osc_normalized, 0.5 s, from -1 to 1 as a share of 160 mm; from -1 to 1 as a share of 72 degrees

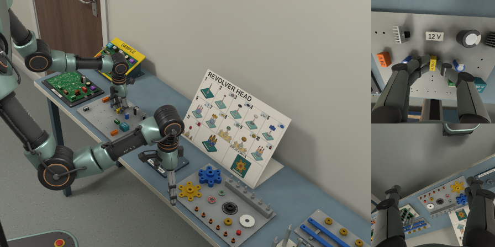R 509 -358 243, 0 0 -100, 0 100 0, 126, tips 0 -75 146, 12 74 147, -12 74 147. L 490 305 22, -2 4 -100, 43 -90 -4, 9, tips 0 13 146, 12 -13 147, -12 -14 147. Base. Camera 229 -1244 1245, 27 72 -64, 95 -30 6

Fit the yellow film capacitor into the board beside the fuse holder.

[0.000, 0.000, 0.000, 0.000, 0.000, 0.000, -1.00, 0.000, 0.000, 0.000, 0.000, 0.000, 0.000, 0.000, 0.000, 0.000, -0.097, 0.118, 0.230, 0.000, 0.001, -0.104, 1.00, 0.000, -0.033, -0.015, 0.000, 0.033, -0.014, 0.000, 0.027, -0.014, 0.000, 0.000, 0.000]
